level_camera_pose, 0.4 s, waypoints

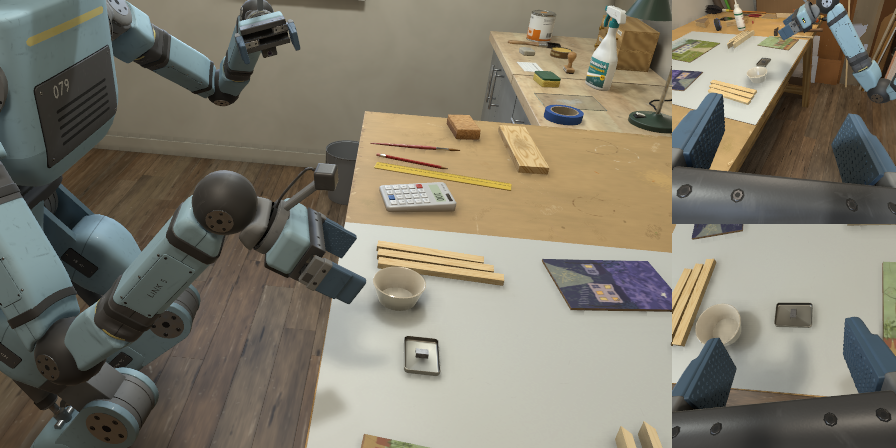R 35 437 635, 86 51 5, 8 -3 -100, 94. L -116 314 1214, 26 12 -96, -94 25 -22, 94. Camera 1495, 3 51 86, 100 -5 0
R509609409586551505508497400094 L471579553526512404406525478094

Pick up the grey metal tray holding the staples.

R535634409577563493490500400094 L471578553
